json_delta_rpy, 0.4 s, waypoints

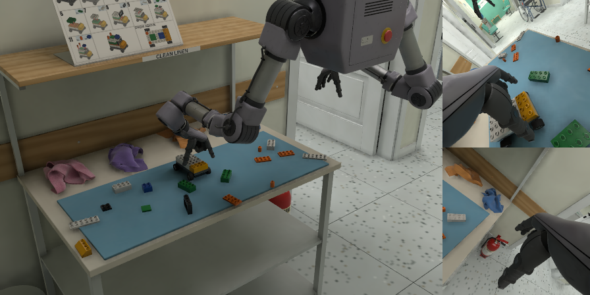R 330 -310 237, 0 0 -100, 100 0 0, 96, tips 15 -12 123, 26 105 124, 5 106 125, -16 106 122, -40 102 103. L 406 298 88, 0 0 -100, 1 100 0, 72, tips 15 13 123, 26 -105 125, 5 -43 77, -11 -40 66, -27 -37 59. Base. Camera -948 1187 935, 72 -53 -44, -60 -80 -1

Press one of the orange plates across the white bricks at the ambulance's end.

{"right": {"position": {"x": 0.0, "y": -0.1, "z": -0.1}}, "left": {"position": {"x": -25.2, "y": 1.2, "z": 6.8}, "rotation": {"roll": 0.0, "pitch": 0.0, "yaw": 2.4}, "grip": 0.56, "thumb": {"thumb_x": 0.1, "thumb_y": -15.0, "thumb_z": 0.9}, "index": {"index_x": -1.2, "index_y": 10.0, "index_z": 1.0}, "middle": {"middle_x": 0.0, "middle_y": 0.0, "middle_z": -2.1}, "ring": {"ring_x": -0.1, "ring_y": 0.1, "ring_z": 0.0}, "little": {"little_x": 0.1, "little_y": -0.1, "little_z": -0.7}}, "base": {"forward": 0.0, "left": 0.3, "turn_left": 0.0}}
